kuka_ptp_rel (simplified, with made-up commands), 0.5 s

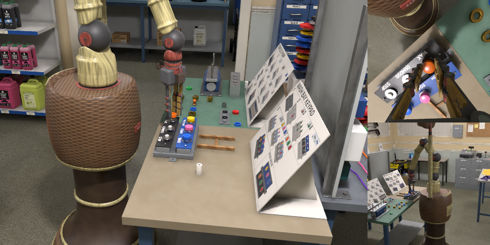R joints 7 -9 44 120 1 24 22, 368 -39 915, 0 0 -100, 49 87 0, 28. Torso joints 243. Base. Camera 736 -1305 1498, -22 87 -43, 97 26 2

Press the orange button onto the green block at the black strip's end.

PTP_REL {A1 -0.02, A2 1.42, A3 1.23, A4 -0.70, A5 0.03, A6 -1.95, A7 -0.01}
GRIP(0.9)
